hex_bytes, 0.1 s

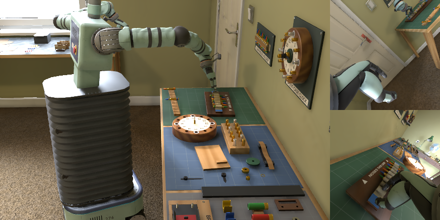R 256 702 1770, 26 96 6, 0 7 -100, 13, tips 13 21 104, 13 57 105, 5 37 62. L -263 550 2265, 0 100 1, -100 0 -3, 26, tips 13 -12 104, 13 -66 105, 5 -36 62. Base. Camera 753, 0 42 91, 100 1 0

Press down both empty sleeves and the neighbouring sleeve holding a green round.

800800800800800800D3E800800800800800800800800800800800800800800800AB2800800800800800800800800800800800800
